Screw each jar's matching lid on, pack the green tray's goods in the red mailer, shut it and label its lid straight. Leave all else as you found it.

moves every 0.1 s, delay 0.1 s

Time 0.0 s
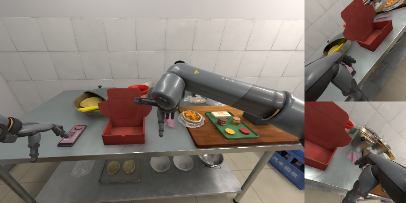C527 R513574350500600500521500598096t517487622i529606624m506607625r482607621e590535291 L401587332500600500478500402096t517513622i529394623m506393625r482393621e388596240 E513527

hold
R500498500 L500498500
R500494500e500494500 L500493500e500494500
R500487500e500487500 L500487500e500487499
R500481500e500481500 L500481499e500481499
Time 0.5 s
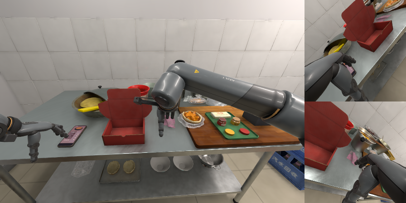C527 R513574350500600500521500598096t517487622i529606624m506607625r482607621e590536291 L401586333500600500478500402096t517513622i529394623m506393625r482393621e388597241 E513527

R500476499e500478500 L501477499e499479501
R500475499e500478500 L501475500e499478503
R501476500e500478500 L500476500e499478502
R501479500e500479500 L500478500e500479500
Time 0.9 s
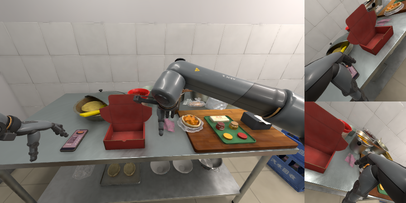C527 R512573350500600500521500598096t517487622i529606624m506607625r482607621e590536291 L401585333500600500478500402096t517513622i529394623m506393625r482393621e388597241 E513527

R500480500e500479500 L500480500e500479500
R500479500e500479500 L500479500e500480500
R500480500e500480500 L500481500e500480499
R500481500e500480500 L500481500e500480499
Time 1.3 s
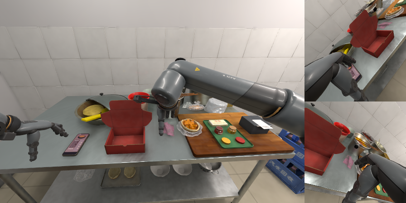C527 R513572350500600500521500598096t517487622i529606624m506607625r482607621e590535291 L401585333500600500478500402096t517513622i529394623m506393625r482393621e387596241 E513527

R500481500e500481500 L500480500e500480500
R500480500e500480500 L500480500e500480500
R500480500e500480500 L500480500e500480500
R500480500e500480500 L500480499e501481500
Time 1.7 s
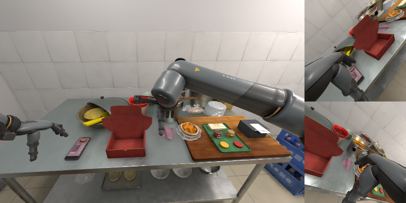C527 R512573350500600500521500598096t517487622i529606624m506607625r482607621e590535291 L401585333500600500478500402096t517513622i529394623m506393625r482393621e387596241 E513527

R500479500e500480500 L500479499e501480500
R500480499e501479500 L500480500e500479499
R501484499e501481500 L500484500e501481497
R501490500e501487500 L500490500e502486497
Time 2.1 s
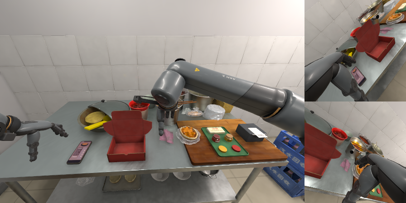C527 R512573350500600500521500598096t517487622i529606624m506607625r482607621e590536291 L401585333500600500478500402096t517513622i529394623m506393625r482393621e388596241 E513527

hold
hold
hold
hold
